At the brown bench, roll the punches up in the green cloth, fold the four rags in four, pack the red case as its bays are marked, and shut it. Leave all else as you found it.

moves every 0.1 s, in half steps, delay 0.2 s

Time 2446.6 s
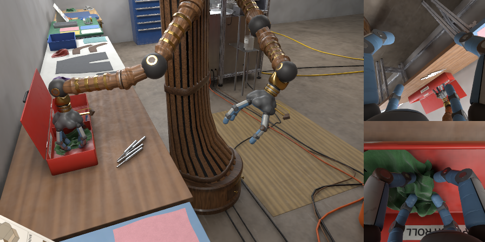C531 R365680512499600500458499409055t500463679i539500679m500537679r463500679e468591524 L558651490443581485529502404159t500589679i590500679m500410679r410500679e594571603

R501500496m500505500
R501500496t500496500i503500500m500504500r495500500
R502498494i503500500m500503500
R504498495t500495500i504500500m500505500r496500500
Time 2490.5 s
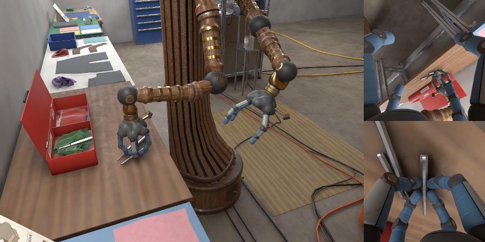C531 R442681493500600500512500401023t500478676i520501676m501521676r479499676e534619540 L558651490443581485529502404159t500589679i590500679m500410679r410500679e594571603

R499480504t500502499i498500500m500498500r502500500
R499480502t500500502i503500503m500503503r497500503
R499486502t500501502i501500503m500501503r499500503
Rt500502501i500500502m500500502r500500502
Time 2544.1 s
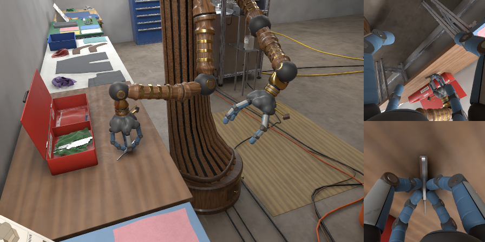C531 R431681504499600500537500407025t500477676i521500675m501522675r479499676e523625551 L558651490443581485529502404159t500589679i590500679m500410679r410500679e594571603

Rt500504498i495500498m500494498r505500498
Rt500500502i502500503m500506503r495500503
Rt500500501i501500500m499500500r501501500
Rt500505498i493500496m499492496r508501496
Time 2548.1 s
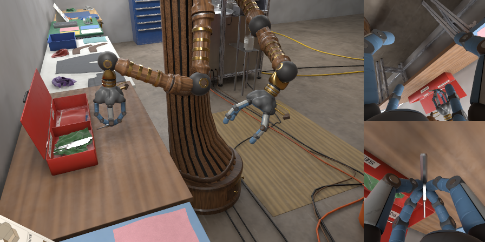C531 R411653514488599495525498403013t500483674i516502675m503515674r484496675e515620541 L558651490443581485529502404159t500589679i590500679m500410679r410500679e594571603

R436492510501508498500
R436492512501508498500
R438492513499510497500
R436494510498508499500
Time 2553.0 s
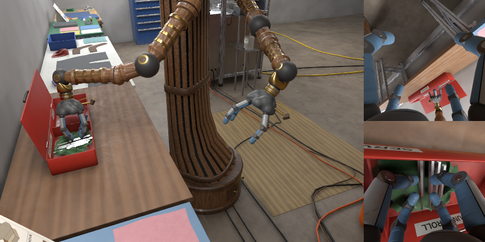C531 R364676524511595471468476408042t500469679i531500679m500531679r469500679e459594534 L558651490443581485529502404159t500589679i590500679m500410679r410500679e594571603

R497450507517500506500
R498466506513500505500e511492481
R501488503
hold
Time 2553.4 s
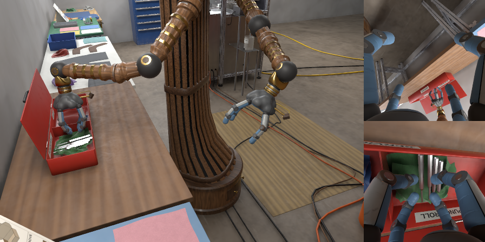C531 R364667526507597479469482407043t500469679i532500679m500531679r469500679e461593531 L558651490443581485529502404159t500589679i590500679m500410679r410500679e594571603

hold
hold
hold
R504484489507500505500
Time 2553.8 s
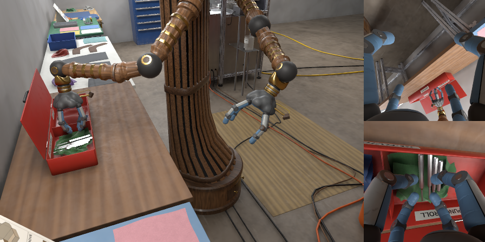C531 R364667526508598479469483407043t500469679i532500679m500531679r469500679e462592530 L558651490443581485529502404159t500589679i590500679m500410679r410500679e594571603

R510470474512500509500t500499500m500501500r499500500
R514464467514500509500
R514466469516500508500
R513466471516500508500
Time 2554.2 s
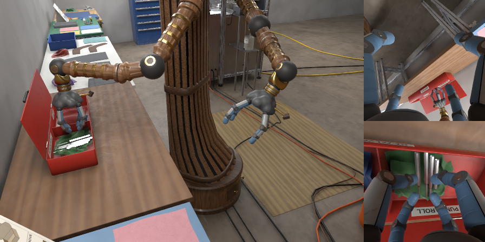C531 R365663522503599485470487406043t500468679i532500679m500531679r469500679e466593527 L558651490443581485529502404159t500589679i590500679m500410679r410500679e594571603

R511466470514500507500t500499500i501500500m500501500r499500500
R511466472514500509500
R514468469514500509500t500498500i502500500m500502500r498500500
R518476462512504509500i502500500
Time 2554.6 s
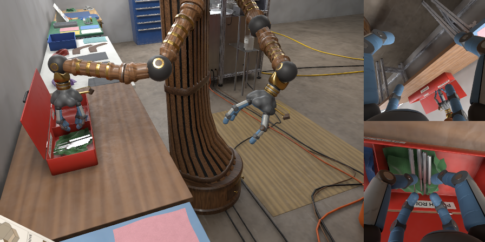C531 R368655515497600496470496405045t500467679i532500679m500532679r468500679e473593523 L558651490443581485529502404159t500589679i590500679m500410679r410500679e594571603

R522482453510506508500t500498500i503500500m500503500r497500500
R523486449510506508500e533492476
R524486447510504508500t500498500i503500500m500503500r497500500
R524484447509504510500t500498500
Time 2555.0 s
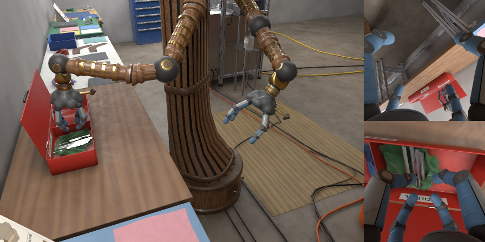C531 R372651506490599505467502406049t500465679i534500679m500534679r466500679e480594519 L558651490443581485529502404159t500589679i590500679m500410679r410500679e594571603

R525484452509506510500t500497500i503500500m500502500r498500500
R525486452509506510500m500502500r498500500
R525486450509506510500t500498500i502500500m500503500r497500500
R525486450510506508500t500498500i502500500
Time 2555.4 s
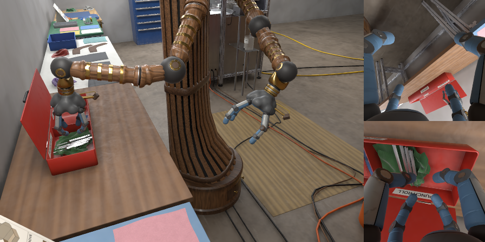C531 R377648495483598513463506407055t500463679i537500679m500537679r463500679e487593514 L558651490443581485529502404159t500589679i590500679m500410679r410500679e594572603

R522486453508504507500
R512490473504502506500
R503496493
R499498504
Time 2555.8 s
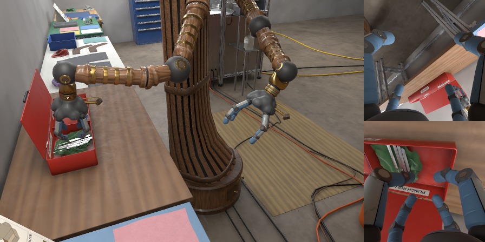C531 R382645484478595520459510409059t500460679i539500679m500539679r461500679e492591511 L558651490443581485529502404159t500589679i590500679m500410679r410500679e595572603

hold
R498500506t500498500i502500500m500502500r498500500
R491506512500500496500
R482512521500502494500t500498500i503500500m500503500r497500500
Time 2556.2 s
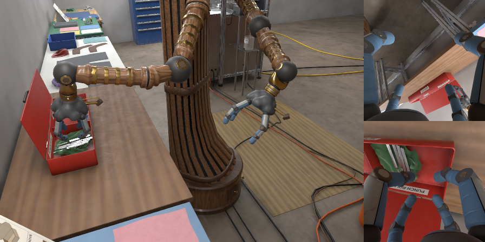C531 R382645483477595521459510409060t500460679i540500679m500540679r460500679e493591511 L558651490443581485529502404159t500589679i590500679m500410679r410500679e595572603

R478514526500502494500t500498500
R477514528500502496500t500498500i503500500m500503500r497500500
R478514526498502495500t500497500i503500500m500503500r497500500
R478514526498500493500
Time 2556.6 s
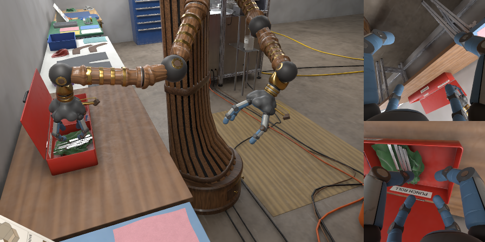C531 R378648487481596521458512410065t500457679i543500679m500543679r458500679e488590512 L558651490443581485529502404159t500589679i590500679m500410679r410500679e595572603

R478516524500500494500t500497500i503500500m500503500r497500500
R479518526500502496500
R484520526500502496500
R486522525
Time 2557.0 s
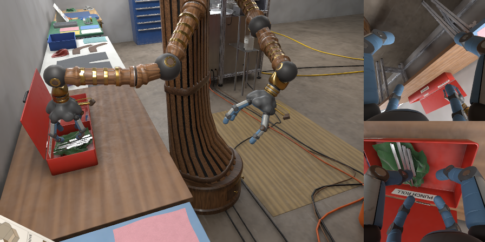C531 R374652492486597521458513410072t500454679i546500679m500546679r454500679e482589514 L558651490443581485529502404159t500589679i590500679m500410679r410500679e595572603

R489524524501500496500e483496506
R490526526e481494506
R489524524501500498500e481498510
R489524524501502498500
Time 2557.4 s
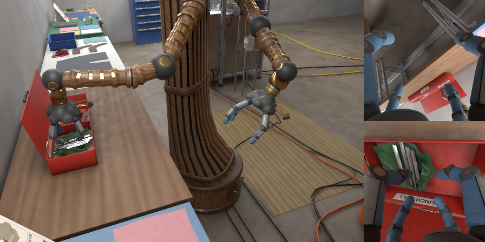C531 R371657497489597522458515411074t500453679i547500679m500547679r453500679e478589515 L558651490443581485529502404159t500589679i590500679m500410679r410500679e595572603

R488526526500502496500
R491524524
R494512515
R498502506500500500500
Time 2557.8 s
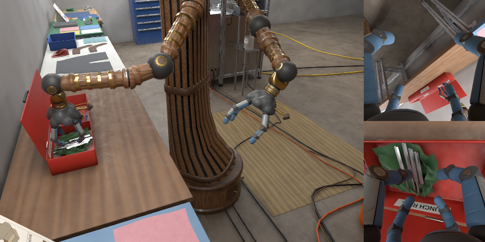C531 R369663502491597522457517411074t500453679i547500679m500547679r453500679e475589518 L558651490443581485529502404159t500589679i590500679m500410679r410500679e594571603

hold
hold
R500506506506500502500
R499514508511500504500t500501500i499500500m500499500r501500500
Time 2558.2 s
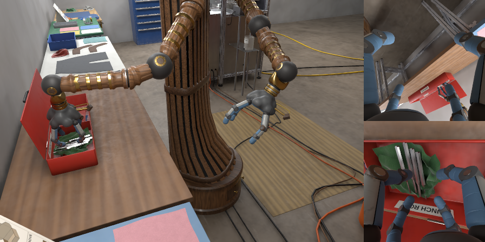C531 R368664503491597522457517411074t500453679i547500679m500547679r453500679e474590519 L558651490443581485529502404159t500589679i590500679m500410679r410500679e594571603

R496518509513500505500
R497516507513500505500
R496514509513500505500i499500500
R496514509511500504500
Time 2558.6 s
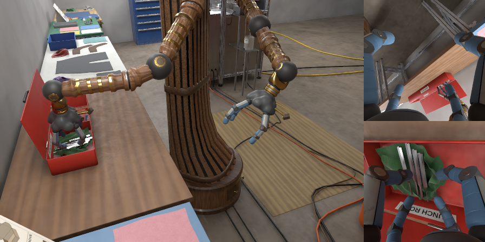C531 R368667504489595530457523413072t500454679i546500679m500546679r454500679e473590520 L558651490443581485529502404159t500589679i590500679m500410679r410500679e594571603

R496516509511500504500t500501500i499500500m500499500r501500500
R499516508511500506500
R500514506509500505500
R500512506506500502500
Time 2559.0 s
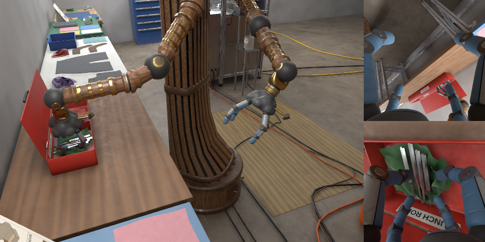C531 R367671506486591539456530415071t500455679i545500679m500546679r454500679e471591521 L558651490443581485529502404159t500589679i590500679m500410679r410500679e594571603

R499512504
R499512504502500501500
R500512504
R500510504502498501500
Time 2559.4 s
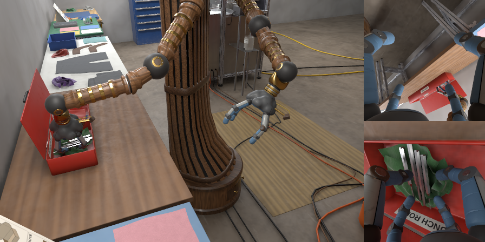C531 R367674506484589543455532417070t500455679i545500679m500545679r455500679e470591522 L558651490443581485529502404159t500589679i590500679m500410679r410500679e594571603

R500508504
R499504504
R499504504
R501504503
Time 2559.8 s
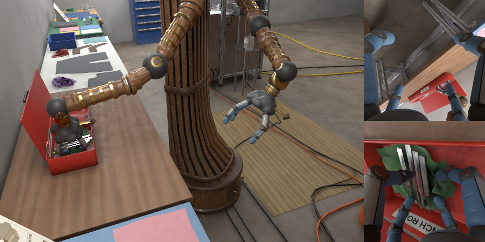C531 R367676507484588544456533417070t500455679i545500679m500545679r455500679e469591523 L558651490443581485529502404159t500589679i590500679m500410679r410500679e594571603

hold
R501502503
R500502504m501500500
hold
hold
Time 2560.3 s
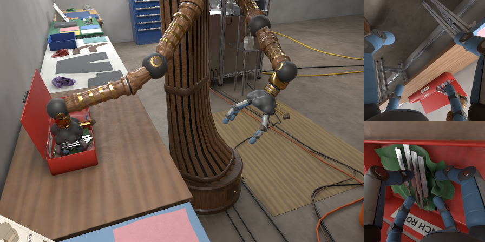C531 R367677506484588544456533417069t500455679i544499678m499544679r455500679e469591523 L558651490443581485529502404159t500589679i590500679m500410679r410500679e594571603

Rm502501501
R501502503t500501500i500501500m501499500r501500500
R502502501502502501500t500505498i494501498m501493498r507500498
R503502499t500511496i486501495m501486495r515500495
R503502499502500501500t500517493i476501491m501476490r525500490
R503500497t500514495i480500492
